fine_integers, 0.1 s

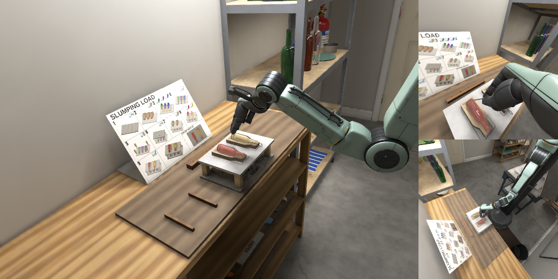R 644 -35 197, 41 16 -90, 40 -92 2, 0, tips 20 50 149, 23 61 150, 8 53 79, -13 50 70. Base. Camera 218 786 697, 47 -72 -50, -86 -50 -10
64357,-3482,19704,-29238,-6212,-6859,0,1961,4956,14853,2277,6144,15016,815,5338,7912,-1343,5027,7016,0,0,0

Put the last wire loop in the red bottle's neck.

61527,-2381,19057,-29267,-3537,-9307,0,2009,5553,14673,2363,5604,14852,816,5339,7903,-1341,5030,7008,4,0,2
